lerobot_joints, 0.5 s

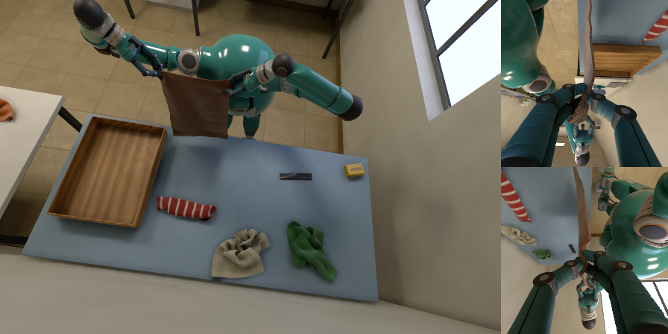R joints 79 105 2 103 154 -108 -120, 281 -278 455, -1 59 -81, -100 -2 0, 0, tips 0 -6 146, 12 3 146, -12 4 148. L joints 128 71 -46 128 -52 59 100, 274 -28 419, 0 -76 -65, 100 0 1, 0, tips 0 7 146, 12 -4 147, -12 -4 147. Torso joints 412. Base. Camera 864 63 1117, -38 5 -92, -12 99 10
{"right_j1.pos": 79.3, "right_j2.pos": 104.5, "right_j3.pos": 2.0, "right_j4.pos": 102.7, "right_j5.pos": 153.9, "right_j6.pos": -107.8, "right_j7.pos": -119.6, "right_grip.pos": 0, "right_thumb_x.pos": 0.0, "right_thumb_y.pos": -6.3, "right_thumb_z.pos": 146.0, "right_index_x.pos": 11.5, "right_index_y.pos": 3.5, "right_index_z.pos": 146.5, "right_middle_x.pos": -11.5, "right_middle_y.pos": 3.7, "right_middle_z.pos": 147.8, "left_j1.pos": 127.7, "left_j2.pos": 70.7, "left_j3.pos": -45.8, "left_j4.pos": 127.6, "left_j5.pos": -51.9, "left_j6.pos": 59.3, "left_j7.pos": 100.0, "left_grip.pos": 0, "left_thumb_x.pos": 0.0, "left_thumb_y.pos": 6.5, "left_thumb_z.pos": 145.6, "left_index_x.pos": 11.5, "left_index_y.pos": -4.0, "left_index_z.pos": 146.6, "left_middle_x.pos": -11.5, "left_middle_y.pos": -3.7, "left_middle_z.pos": 146.9, "t1.pos": 412.1, "forward.pos": 0.0, "left.pos": 0.0, "turn_left.pos": 0.0}

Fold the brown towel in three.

{"right_j1.pos": 78.1, "right_j2.pos": 102.8, "right_j3.pos": 4.9, "right_j4.pos": 102.1, "right_j5.pos": 153.8, "right_j6.pos": -108.5, "right_j7.pos": -117.5, "right_grip.pos": 0, "right_thumb_x.pos": 0.0, "right_thumb_y.pos": 21.3, "right_thumb_z.pos": 128.9, "right_index_x.pos": 11.5, "right_index_y.pos": -16.8, "right_index_z.pos": 135.4, "right_middle_x.pos": -11.5, "right_middle_y.pos": -19.9, "right_middle_z.pos": 134.3, "left_j1.pos": 127.6, "left_j2.pos": 70.6, "left_j3.pos": -45.3, "left_j4.pos": 127.2, "left_j5.pos": -51.0, "left_j6.pos": 59.4, "left_j7.pos": 99.7, "left_grip.pos": 0, "left_thumb_x.pos": 0.0, "left_thumb_y.pos": -19.7, "left_thumb_z.pos": 129.5, "left_index_x.pos": 11.5, "left_index_y.pos": 16.7, "left_index_z.pos": 135.1, "left_middle_x.pos": -11.5, "left_middle_y.pos": 17.0, "left_middle_z.pos": 135.6, "t1.pos": 411.7, "forward.pos": 0.1, "left.pos": 0.0, "turn_left.pos": 0.0}
